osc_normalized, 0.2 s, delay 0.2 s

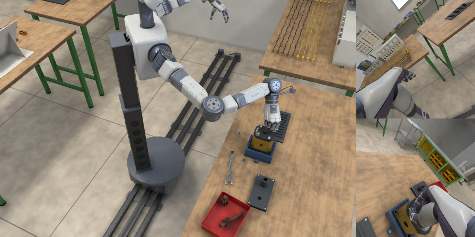R 515 -592 179, 1 0 -100, -28 -96 0, 4, tips 16 33 124, 16 61 124, 7 45 63, -10 42 56, -22 42 51. L 646 425 217, 0 0 -100, -76 65 0, 96, tips 15 10 123, 21 -103 125, 4 -104 126, -13 -104 122, -29 -103 103. Base. Camera -217 -1457 1372, 19 66 -73, 95 -30 -3

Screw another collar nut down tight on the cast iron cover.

[0.004, -0.007, 0.000, -0.006, 0.008, 0.430, 0.81, 0.003, -0.023, 0.000, 0.000, 0.015, 0.001, 0.000, 0.000, 0.000, 0.000, 0.000, 0.000, 0.000, 0.000, 0.000, 0.000, 0.000, 0.000, 0.000, 0.000, 0.000, -1.00, 0.000, 0.000, 0.000, 0.000, 0.000, 0.000, 0.000, 0.000, 0.000, 0.000, 0.000, 0.000, 0.000, 0.000, 0.000, 0.000, 0.000, 0.000]
